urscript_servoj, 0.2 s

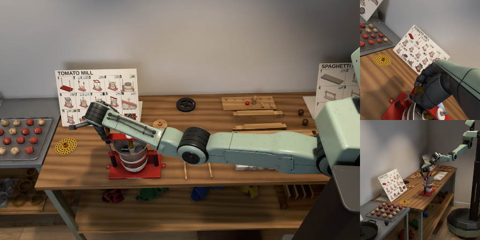R joints -77 68 36 -32 -85 59, 362 765 1041, 0 1 -100, 97 25 0, 17, tips 22 36 148, 32 70 150, 8 74 150, -13 51 67. Torso joints 623. Base. Camera -423 374 1948, 70 7 -72, 8 -100 -2
servoj([-1.3395, 1.1906, 0.6333, -0.5620, -1.4911, 1.0335])
rq_move(217)
set_thumb([0.022, 0.036, 0.148])
set_index([0.032, 0.070, 0.150])
set_middle([0.008, 0.074, 0.150])
set_ring([-0.013, 0.051, 0.067])
set_torso([0.623])
set_base([0.000, 0.000, 0.0000])

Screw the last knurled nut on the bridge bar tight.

servoj([-1.3395, 1.1844, 0.6491, -0.5601, -1.5021, 1.0292])
rq_move(250)
set_thumb([0.025, 0.065, 0.137])
set_index([0.029, 0.056, 0.144])
set_middle([0.007, 0.058, 0.142])
set_ring([-0.013, 0.051, 0.068])
set_base([0.000, 0.000, 0.0002])
